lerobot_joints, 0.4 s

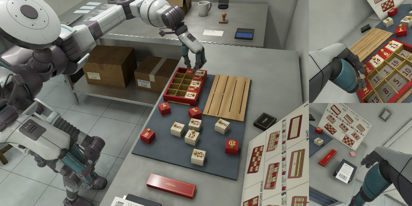R joints 142 81 -65 120 -91 95 -142, 590 -415 284, -1 0 -100, 100 0 -1, 119, tips 21 -14 152, 30 130 154, 6 130 155. L joints 142 79 -95 118 81 -64 29, 692 378 90, 0 -1 -100, -97 23 0, 15, tips 21 -40 154, 34 -75 154, 9 -76 154. Torso joints 270. Base. Camera 957 -644 765, -33 69 -65, 93 36 -9
{"right_j1.pos": 141.6, "right_j2.pos": 81.1, "right_j3.pos": -65.5, "right_j4.pos": 119.7, "right_j5.pos": -91.2, "right_j6.pos": 94.6, "right_j7.pos": -142.1, "right_grip.pos": 100, "right_thumb_x.pos": 21.3, "right_thumb_y.pos": -13.6, "right_thumb_z.pos": 151.9, "right_index_x.pos": 29.9, "right_index_y.pos": 129.6, "right_index_z.pos": 153.6, "right_middle_x.pos": 5.8, "right_middle_y.pos": 130.3, "right_middle_z.pos": 154.5, "left_j1.pos": 142.1, "left_j2.pos": 79.1, "left_j3.pos": -95.1, "left_j4.pos": 117.7, "left_j5.pos": 80.9, "left_j6.pos": -64.1, "left_j7.pos": 28.7, "left_grip.pos": 13, "left_thumb_x.pos": 21.3, "left_thumb_y.pos": -39.7, "left_thumb_z.pos": 153.8, "left_index_x.pos": 33.5, "left_index_y.pos": -75.0, "left_index_z.pos": 154.5, "left_middle_x.pos": 9.1, "left_middle_y.pos": -75.8, "left_middle_z.pos": 154.3, "t1.pos": 270.5, "forward.pos": 0.0, "left.pos": 0.0, "turn_left.pos": 0.0}

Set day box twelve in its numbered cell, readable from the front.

{"right_j1.pos": 141.8, "right_j2.pos": 81.0, "right_j3.pos": -65.4, "right_j4.pos": 119.6, "right_j5.pos": -91.1, "right_j6.pos": 94.7, "right_j7.pos": -142.1, "right_grip.pos": 100, "right_thumb_x.pos": 21.2, "right_thumb_y.pos": -13.5, "right_thumb_z.pos": 151.9, "right_index_x.pos": 30.0, "right_index_y.pos": 129.5, "right_index_z.pos": 153.6, "right_middle_x.pos": 5.7, "right_middle_y.pos": 130.2, "right_middle_z.pos": 154.5, "left_j1.pos": 145.1, "left_j2.pos": 67.3, "left_j3.pos": -98.6, "left_j4.pos": 120.0, "left_j5.pos": 72.0, "left_j6.pos": -69.2, "left_j7.pos": 53.0, "left_grip.pos": 13, "left_thumb_x.pos": 21.6, "left_thumb_y.pos": -39.5, "left_thumb_z.pos": 153.5, "left_index_x.pos": 33.5, "left_index_y.pos": -75.1, "left_index_z.pos": 154.5, "left_middle_x.pos": 9.1, "left_middle_y.pos": -75.4, "left_middle_z.pos": 154.2, "t1.pos": 268.7, "forward.pos": 0.1, "left.pos": 0.1, "turn_left.pos": 0.0}
